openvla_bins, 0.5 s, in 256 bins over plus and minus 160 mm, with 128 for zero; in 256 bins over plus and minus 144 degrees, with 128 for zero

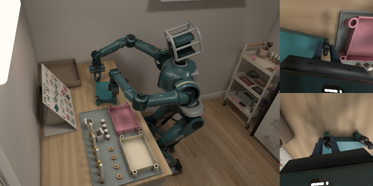R -333 -111 1723, -8 78 62, 93 -17 33, 24. L -176 36 1555, -6 78 62, 15 62 -77, 24. Base. Camera 1049, 7 -79 -61

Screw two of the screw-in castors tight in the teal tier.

128 128 128 125 163 156 0 128 129 128 125 163 156 1 128 128 128
